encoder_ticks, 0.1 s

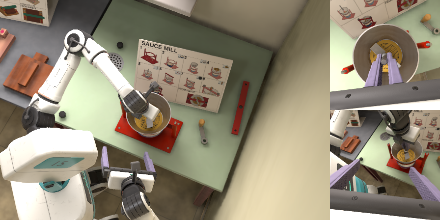R joints 88 21 -25 116 -72 101 41, 306 -4 395, 7 74 -67, 89 -35 -30, 128. L joints 120 39 -100 111 -80 95 108, 444 185 195, 22 17 -96, 62 -79 0, 13. Torso joints 303. Base. Camera 293 -339 1651, 14 33 -94, 94 -33 2
3046,2292,1764,3369,1224,3195,2511,128,3413,2486,915,3315,1134,3134,3279,13,303,0,0,2048

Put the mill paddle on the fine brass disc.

3046,2292,1765,3370,1224,3195,2511,128,3404,2484,908,3324,1123,3129,3288,0,303,0,0,2048
